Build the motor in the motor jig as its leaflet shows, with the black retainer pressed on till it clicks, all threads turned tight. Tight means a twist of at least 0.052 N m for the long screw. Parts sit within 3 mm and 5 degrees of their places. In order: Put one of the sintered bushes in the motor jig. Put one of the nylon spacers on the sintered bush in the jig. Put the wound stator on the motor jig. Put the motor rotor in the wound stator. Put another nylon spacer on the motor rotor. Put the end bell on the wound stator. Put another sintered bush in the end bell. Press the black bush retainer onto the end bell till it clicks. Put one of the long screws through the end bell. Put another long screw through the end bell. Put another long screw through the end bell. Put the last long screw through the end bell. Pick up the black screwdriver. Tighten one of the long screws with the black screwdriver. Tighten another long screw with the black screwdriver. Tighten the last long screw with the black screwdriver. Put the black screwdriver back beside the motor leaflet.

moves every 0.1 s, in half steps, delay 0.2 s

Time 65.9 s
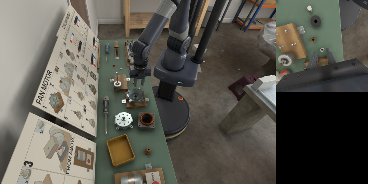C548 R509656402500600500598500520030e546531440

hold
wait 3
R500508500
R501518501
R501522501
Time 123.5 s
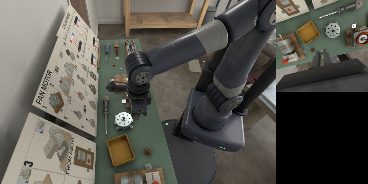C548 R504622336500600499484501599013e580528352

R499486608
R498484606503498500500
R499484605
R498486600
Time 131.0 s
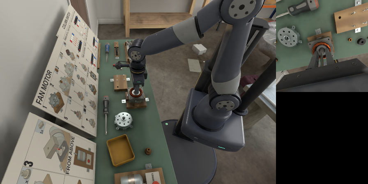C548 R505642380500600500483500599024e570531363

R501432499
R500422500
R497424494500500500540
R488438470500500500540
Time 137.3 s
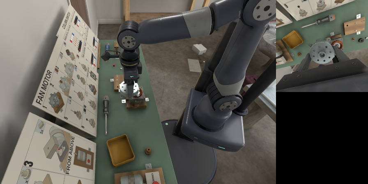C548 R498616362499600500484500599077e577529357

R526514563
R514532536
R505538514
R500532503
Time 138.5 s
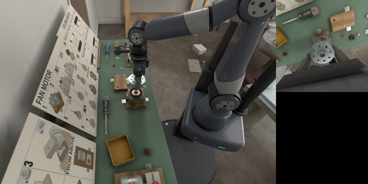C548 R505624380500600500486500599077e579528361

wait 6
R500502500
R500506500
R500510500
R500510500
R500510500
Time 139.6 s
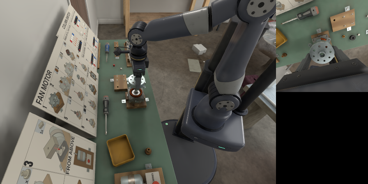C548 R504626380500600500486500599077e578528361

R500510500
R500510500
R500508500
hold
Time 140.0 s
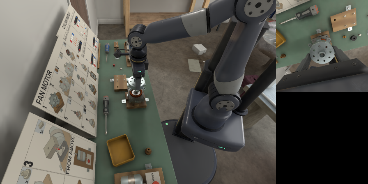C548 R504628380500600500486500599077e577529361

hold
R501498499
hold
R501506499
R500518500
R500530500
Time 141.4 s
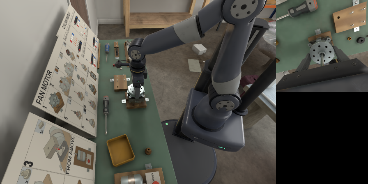C548 R505641380500600500486500599077e570531363

R500500500
R500502500
R500506500
R501510499
R501510499
R500508500
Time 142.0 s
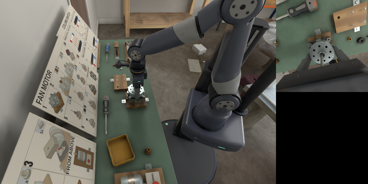C548 R504642380500600500486500599077e569531363

hold
hold
R500502500500500500517
R500500500
hold
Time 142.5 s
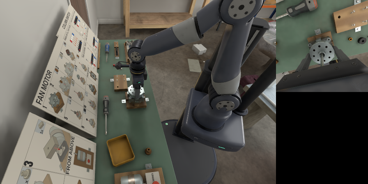C548 R505643380500600500486500599077e569531363

R500496500
R501484499
R501468499
R501446499
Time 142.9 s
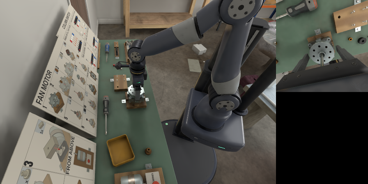C548 R504642380500600500486500599094e570531363

R500430500
R500420500
R500420506500500500460
R499438531500500500460
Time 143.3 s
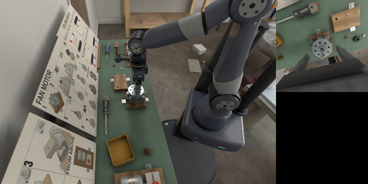C548 R504630380500600500486500599094e577529361

R497462558499500499460
R494494579499500499460
R491524590500500500460
R491546590501500501468
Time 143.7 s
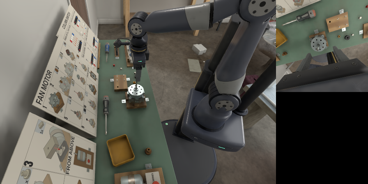C548 R504618387500600500486500599071e579528362

R494556582
R495566565
R496572545
R498576527
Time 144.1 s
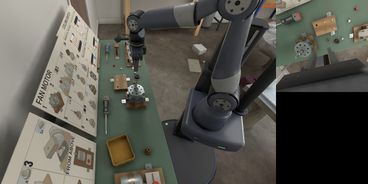C548 R502627406500600499486501599035e571531370

R500578514
R501576504
R500568500
R500550497
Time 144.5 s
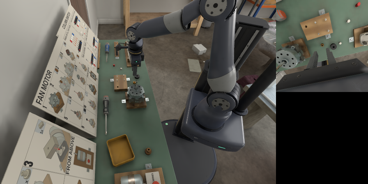C548 R502643413500600500486500599030e562536377

R501532499
R501518499
R501508499
hold
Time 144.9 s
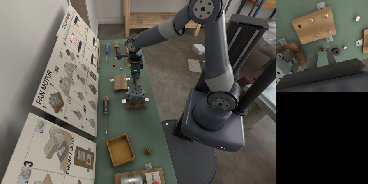C548 R502655413500600500486500599030e556540380

R500500500
hold
hold
hold
R503508497
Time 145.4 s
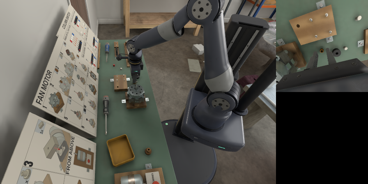C548 R502656413500600500486500599030e556540381

R503516497
R503520497
R501518499
R501510499
R501504499
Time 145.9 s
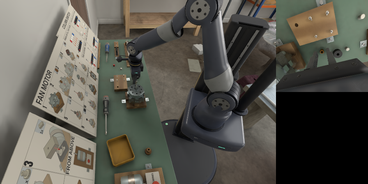C548 R502659413500600500486500599030e554541382

hold
R500500500500500500470
hold
R501498499
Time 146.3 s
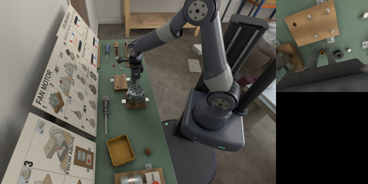C548 R502661413500600500486500599030e554542382

hold
hold
hold
hold
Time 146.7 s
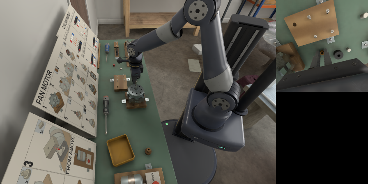C548 R502661413500600500486500599014e554542382

hold
R500482500
R500462497
R500438494
R502420490
R504412477
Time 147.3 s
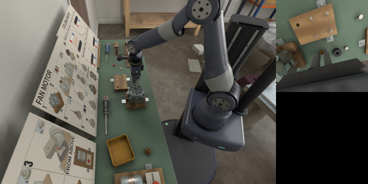C548 R502655413500600500486500599014e556540381

R504408463
R505412446
R505418432
R506428421
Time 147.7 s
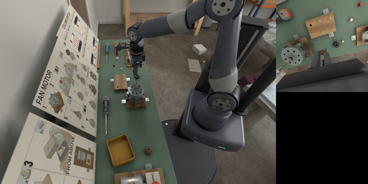C548 R503633405499600500486500599014e569532371

R506434412499500499500
R506446412
R506460421
R503492448
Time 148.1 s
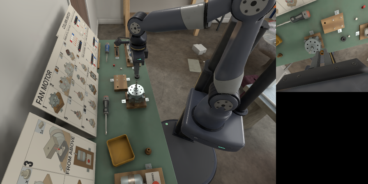C548 R504619387500600500486500599014e579528362

R502520476
R500526492
R499516499
R500510500
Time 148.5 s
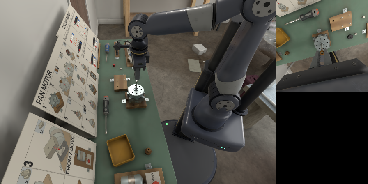C548 R505620380500600500486500599014e581528360

R500506500
R500504500
hold
hold
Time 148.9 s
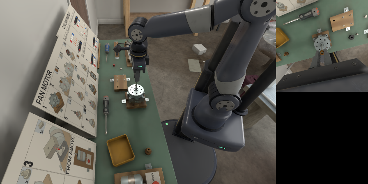C548 R504622380500600500486500599014e580528361

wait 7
R500500500
R500502500
R500506500
R500510500
R500510500
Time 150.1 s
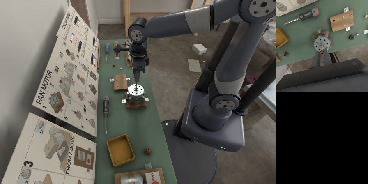C548 R504622380500600500486500599014e579528361

R500510500
R500510500
R501506499
R501502499
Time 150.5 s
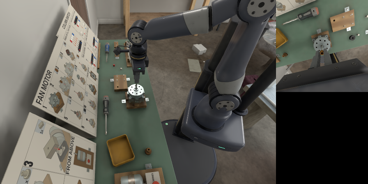C548 R504625380500600500486500599014e578528361

hold
hold
R500510500
R500524500
R500536500
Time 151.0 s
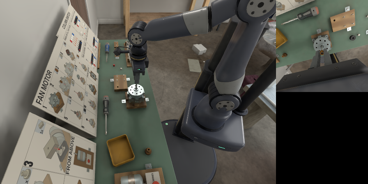C548 R504626380500600500486500599014e578528361

R500542500
R501538499
R500526500
R501514499
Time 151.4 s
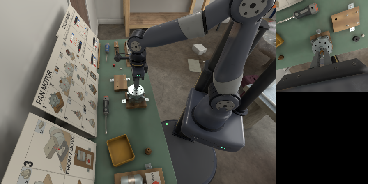C548 R504635380500600500486500599014e573530362

hold
hold
hold
hold
hold
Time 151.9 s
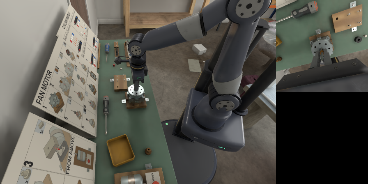C548 R504636380500600500486500599014e573530362

R500500500
R500506500
R500510500
R500510500
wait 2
R500502500500500500510
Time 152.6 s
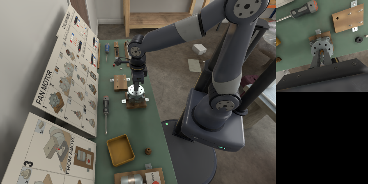C548 R504638380500600500486500599014e571530363

hold
hold
hold
R500498500
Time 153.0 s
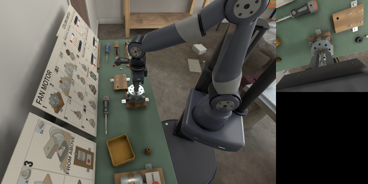C548 R504638380500600500486500599024e571530363

R500486500
R500468500
R501444499
R503428500500498500500
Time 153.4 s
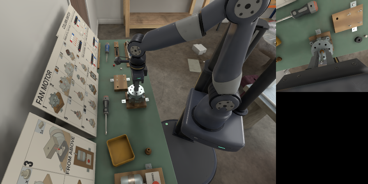C548 R504635380500600500486500599024e573530362

R501424507500494500500
R501436516500488500522
R500464530500478500500
R501492540501468499500
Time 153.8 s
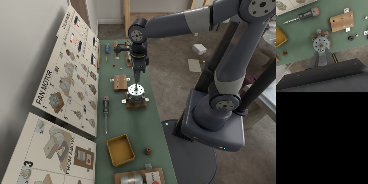C548 R504621381500600500483500599025e579528361

R501512545501466499500
R501520545500466500500
R503524544500466500500
R503524544500466500500
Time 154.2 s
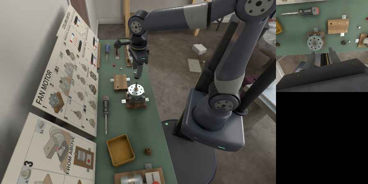C548 R505621391500600500458500591046e578529363

R503524544500466500500
R501524545500466500500
R501524545501464501500
R501524545501464501500
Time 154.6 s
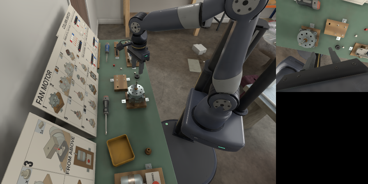C548 R505625400500600499438501578046e575530367

R501524545500466500500
R503524544501466499500
R503526544503466500500
R501526545501466501500
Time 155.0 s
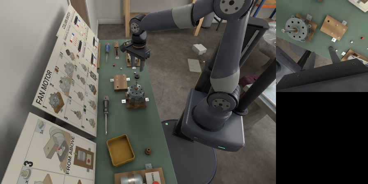C548 R505631411500600499419501559046e570532372

R501532542500466500500
R501542542500468500500
R502550537501472501500
R502556528501476501500
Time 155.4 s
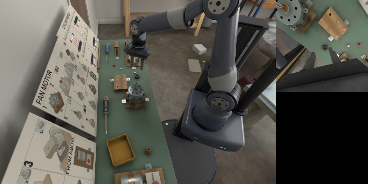C548 R506639422500600500406501533046e564536380

R501554518500484500500
R501550510500492500500
R500538503
R501528499
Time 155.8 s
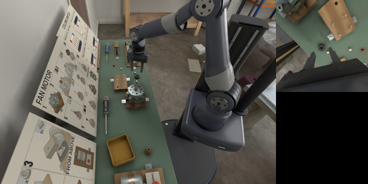C548 R506650426500600499402500521046e560539385

R501516499
R501506499
R501502499
hold
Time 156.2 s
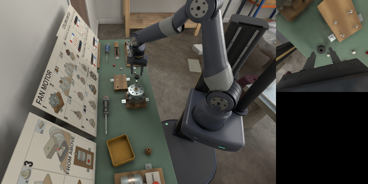C548 R506656427500600500402500520046e557542387

hold
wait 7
R501508499
R503516497
R503520497
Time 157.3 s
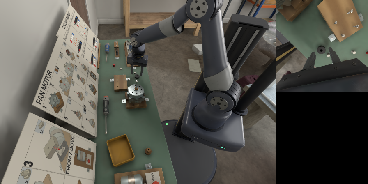C548 R506657427500600500402500521046e557542387

R503518497
R501512499
hold
hold
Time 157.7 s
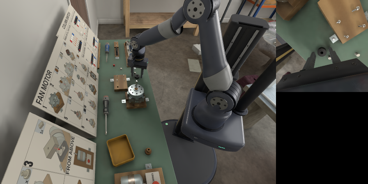C548 R506660426500600500402500521046e556543388

R501498499500500500460
R501498499500500500460
R500498500500500500460
R500500500500500500464
